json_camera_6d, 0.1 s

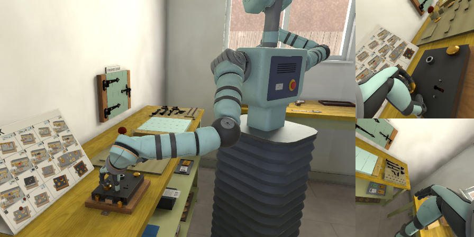R 494 -362 1586, -2 96 26, -60 -22 77, 81, tips 13 -10 103, 18 89 104, 3 90 105. L -219 231 802, -5 96 29, 79 22 -58, 17, tips 14 -20 91, 14 -62 92, 5 -36 62. Base. Camera 478, 2 -96 -27
{"right": {"position": [0.494, -0.362, 1.586], "rotation": [-0.797, 0.142, -0.587, -0.603, -0.221, 0.766], "gripper": 0.081, "thumb": [0.013, -0.010, 0.103], "index": [0.018, 0.089, 0.104], "middle": [0.003, 0.090, 0.105]}, "left": {"position": [-0.219, 0.231, 0.802], "rotation": [0.613, -0.198, 0.765, 0.788, 0.216, -0.576], "gripper": 0.017, "thumb": [0.014, -0.020, 0.091], "index": [0.014, -0.062, 0.092], "middle": [0.005, -0.036, 0.062]}, "base": [0.000, 0.000, 0.000]}

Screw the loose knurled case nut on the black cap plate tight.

{"right": {"position": [0.495, -0.362, 1.587], "rotation": [-0.797, 0.140, -0.587, -0.603, -0.222, 0.766], "gripper": 0.081, "thumb": [0.013, -0.010, 0.103], "index": [0.018, 0.089, 0.104], "middle": [0.003, 0.090, 0.105]}, "left": {"position": [-0.208, 0.231, 0.803], "rotation": [0.614, -0.200, 0.763, 0.787, 0.217, -0.577], "gripper": 0.015, "thumb": [0.014, -0.020, 0.091], "index": [0.014, -0.058, 0.091], "middle": [0.005, -0.037, 0.062]}, "base": [0.000, 0.000, 0.000]}
